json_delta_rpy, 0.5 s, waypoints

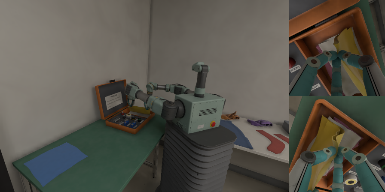R 577 119 103, 1 11 -99, -69 72 8, 0, tips 0 -11 147, 6 3 149, -4 6 149. L 697 257 109, 25 -2 -97, 70 -69 19, 0, tips 0 12 147, 6 -3 148, -4 -3 148. Base. Camera -606 675 622, 88 -38 -28, -39 -92 4

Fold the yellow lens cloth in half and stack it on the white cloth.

{"right": {"position": {"x": -2.7, "y": 2.6, "z": -2.7}, "rotation": {"roll": -0.2, "pitch": -0.1, "yaw": 0.2}, "grip": 0.14, "thumb": {"thumb_x": 0.0, "thumb_y": 17.9, "thumb_z": -9.8}, "index": {"index_x": -26.4, "index_y": -14.6, "index_z": -18.9}, "middle": {"middle_x": 23.7, "middle_y": -17.4, "middle_z": -18.6}}, "left": {"position": {"x": -2.6, "y": 2.4, "z": -2.0}, "rotation": {"roll": -0.2, "pitch": 0.6, "yaw": -0.5}, "grip": 0.11, "thumb": {"thumb_x": 0.0, "thumb_y": -17.9, "thumb_z": -9.6}, "index": {"index_x": -23.4, "index_y": 13.6, "index_z": -16.7}, "middle": {"middle_x": 22.9, "middle_y": 13.6, "middle_z": -17.6}}, "base": {"forward": 0.0, "left": -0.2, "turn_left": 0.0}}
